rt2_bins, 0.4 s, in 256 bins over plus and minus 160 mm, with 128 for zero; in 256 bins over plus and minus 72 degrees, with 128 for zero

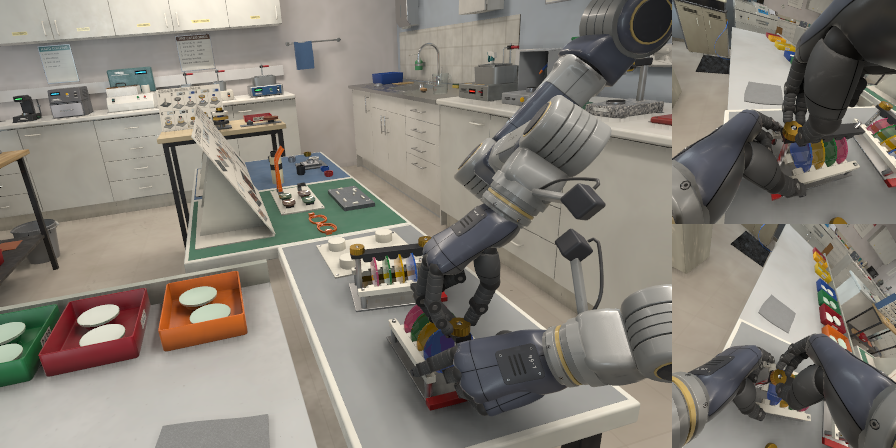R 475 -2 961, 0 0 -100, 97 -22 0, 14, tips 10 32 123, 23 63 124, 6 60 123, -10 43 56, -22 42 51. L 475 -4 897, 1 -76 -65, -100 0 -1, 61, tips 16 4 125, 16 -98 126, 6 -45 63, -11 -43 56, -22 -42 51. Base. Camera 712 428 1274, -21 -91 -35, -97 25 -8

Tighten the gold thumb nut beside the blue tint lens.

0 128 128 128 128 128 117 254 129 128 128 128 128 128 128 129 129 128 128 128 128 128 128 128 128 128 128 128 128 132 128 128 128 128 128 128 128 128 128 128 128 128 128 128 128 128 128 128
